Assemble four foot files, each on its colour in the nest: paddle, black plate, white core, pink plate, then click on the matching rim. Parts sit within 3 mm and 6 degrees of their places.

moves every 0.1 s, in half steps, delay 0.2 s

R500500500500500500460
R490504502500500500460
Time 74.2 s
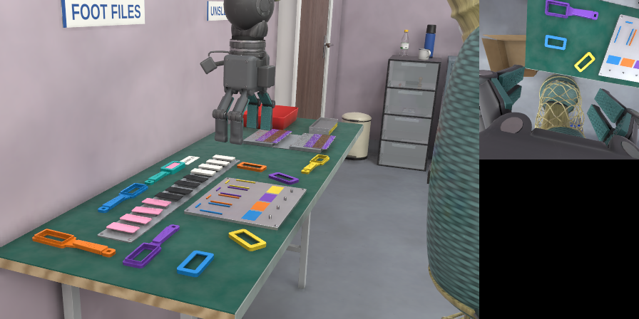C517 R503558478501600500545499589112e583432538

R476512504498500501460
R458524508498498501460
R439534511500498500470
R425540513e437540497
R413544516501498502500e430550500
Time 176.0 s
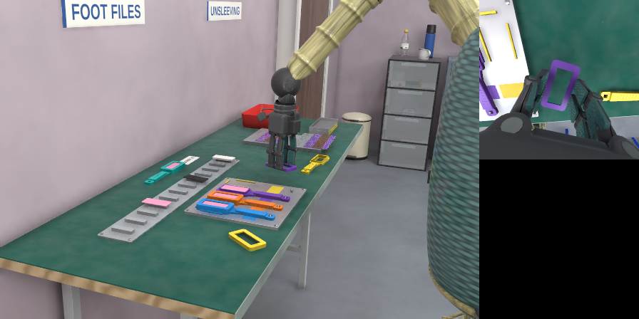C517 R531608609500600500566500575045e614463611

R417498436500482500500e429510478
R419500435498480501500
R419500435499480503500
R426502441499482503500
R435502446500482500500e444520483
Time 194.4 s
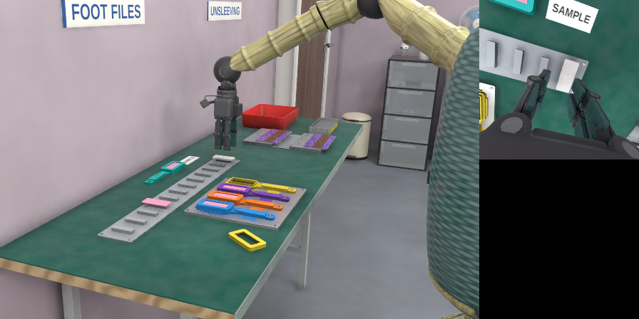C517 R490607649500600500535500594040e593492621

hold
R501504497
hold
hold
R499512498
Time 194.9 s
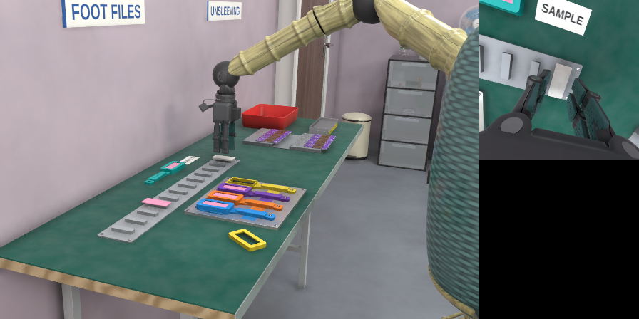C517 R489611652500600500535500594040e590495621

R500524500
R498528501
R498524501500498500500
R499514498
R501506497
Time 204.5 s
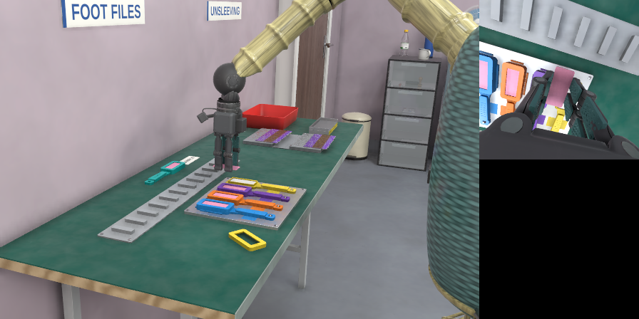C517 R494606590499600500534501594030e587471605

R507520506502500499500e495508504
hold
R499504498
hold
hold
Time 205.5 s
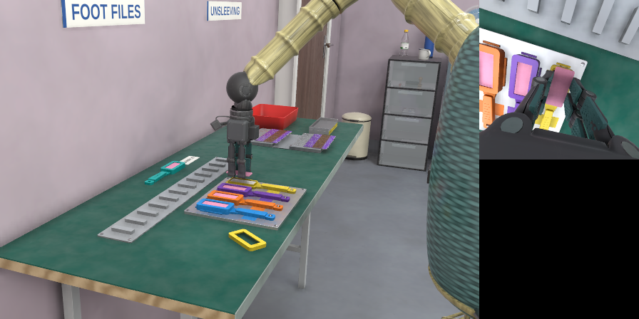C517 R502612594500600500535500594030e590472607

R502508499500500500510
R500502500500500500504
R500496500500500500507
R502482499
R500466496
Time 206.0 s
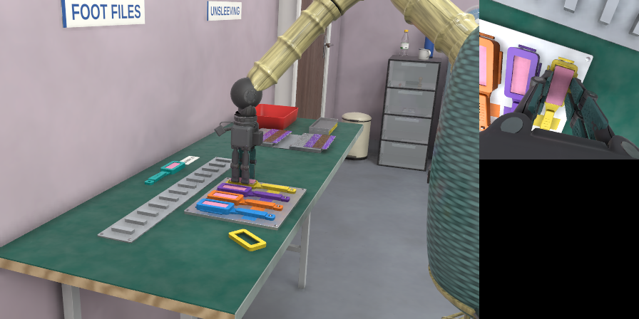C517 R505615594500600500534500594040e589473607

R500452474500504500500e517474488
R501448447500510500523e508464474
R502462414499514498500e486456454
R503480387499518498500e465454435
R503496377500520500500e453458422
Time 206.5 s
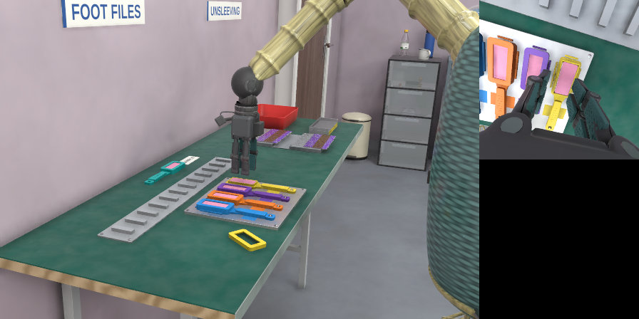C517 R505606588499600500538500593049e592467604

R503500372500522500500e449460418
R505500371500522500500e447464414
R505498371498520501500
R503500372497520499500
R503500372497522499500e454474400
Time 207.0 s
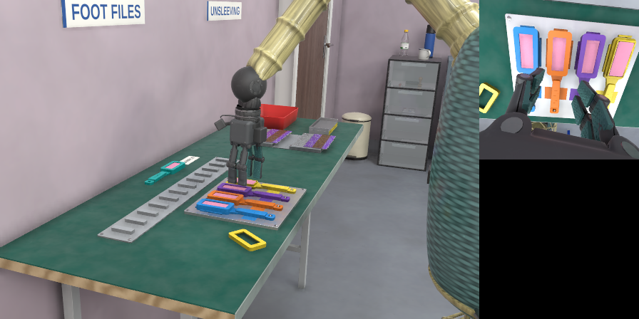C517 R506604556500600501555499584060e580455583

R505500376498522501500e461478401
R504500378498520501500e464482402
R503506392498520501500e465490410
R502514410499520498500
R501528436497520499500
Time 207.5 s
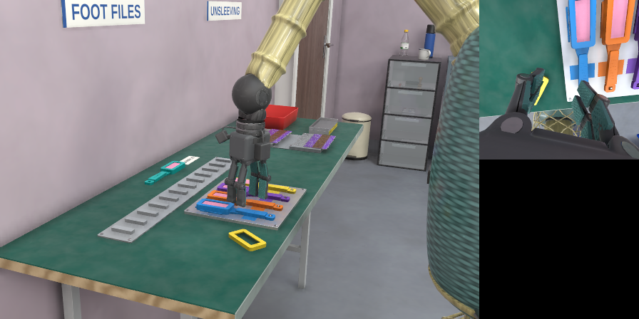C517 R507604522500600501570500571060e568447554

R499538463498520501500
R500536485498514501500
R500526496
R500514500
hold
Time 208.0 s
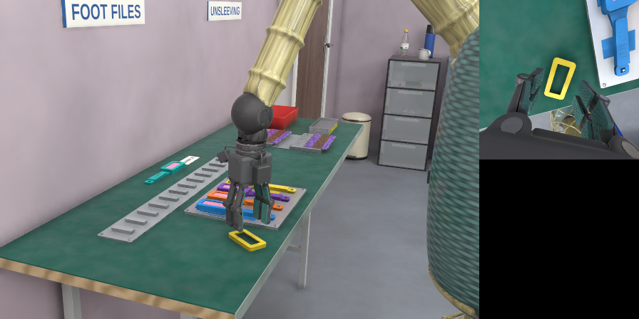C517 R507611507500600500582500558060e559449537

hold
hold
R501512502
R501526502
R500530500
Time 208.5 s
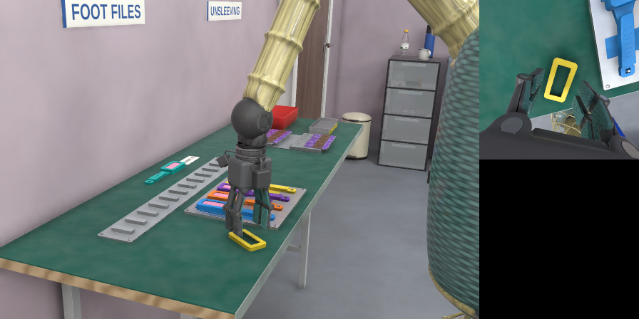C517 R507613507500600500582500558060e558450536

R500526500
R500516500
R500508500500500500460
R500502500500500500460
R500500500500500500460e501502502
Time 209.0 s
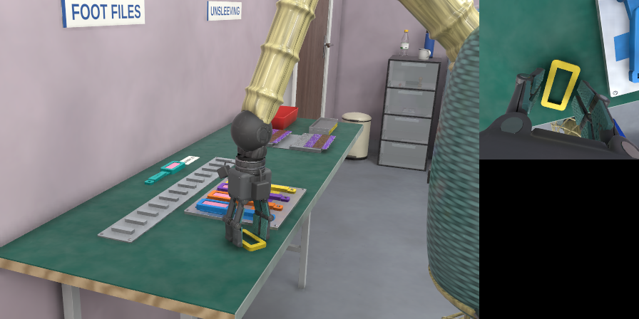C517 R507620507500600500582500558060e553454534

R500500500500500500460e502500504
R500496500500500500490e502498504
R500482500500500500490e511488506
R501464502501500502490e526478515
R499442513501496502500
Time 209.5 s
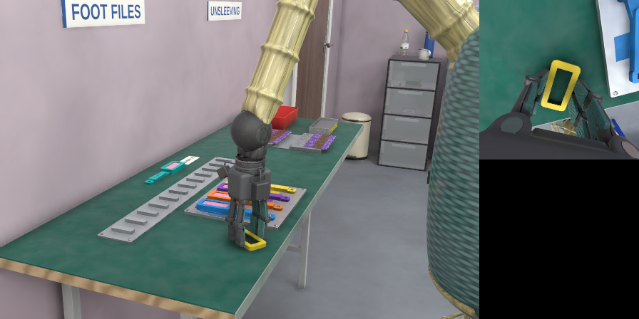C517 R507619507500600500582500558045e553454534

R498430531500492500500
R493442569499486498500
R489466605499480498500e544502612
R488486627500478500500e541516618
R490498631502480499500e537524610
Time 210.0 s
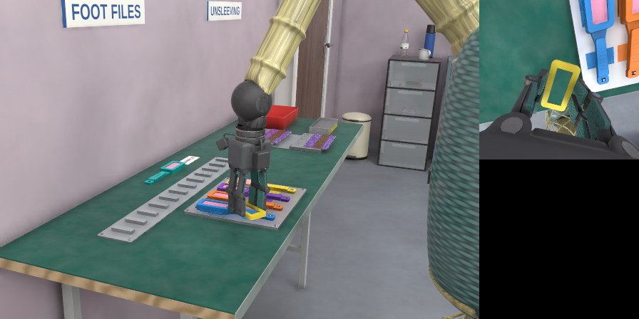C517 R506605517500600500577500564045e565447546

R490500627502480499500e538528601
R488500627503480501500e540530596
R487500630503478501500e544534594
R490502631502478499500e543538588
R488500627502480499500e544538581
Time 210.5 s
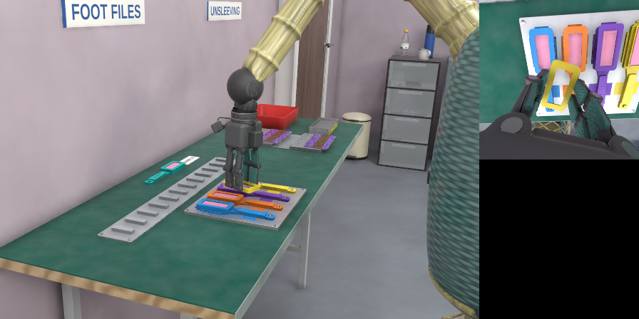C517 R503604553500600500562500578045e576454578

R488500621503480501500e541538574
R489502610503480501500
R492504595501480502500
R493512575500478500500
R494520555502480499500
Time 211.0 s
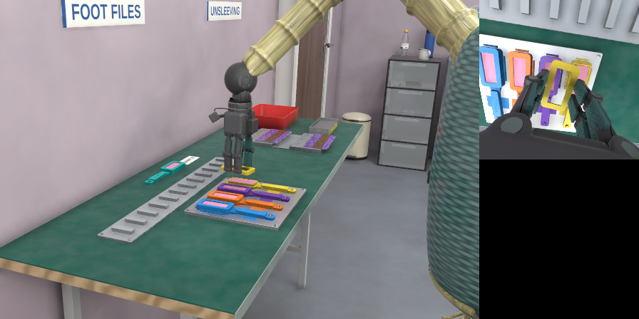C517 R501604586500600500546500589045e588465600

R495524528503488501500e496524517
R496524506503494501500e493516510
R499512498e494508501
R501504497e497502499
R501500497
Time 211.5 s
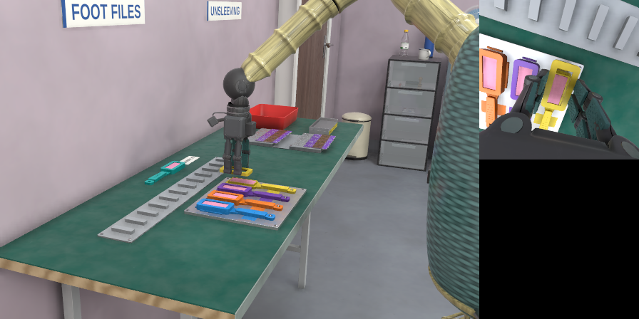C517 R500610595500600500534500594045e590473608

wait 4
R499498498
hold
R499500498
hold
hold
R513508494
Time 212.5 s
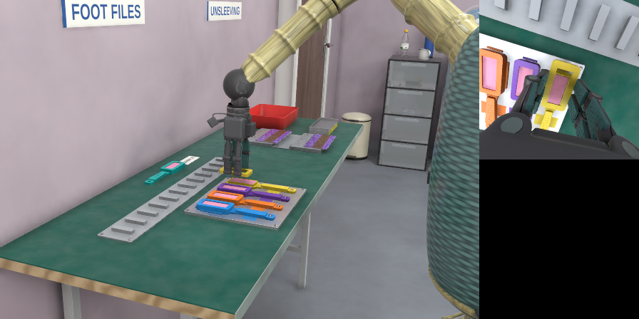C517 R500610595500600500534500594045e590473608

R525518491
R525522491
R518522492
R511518495
R504512498
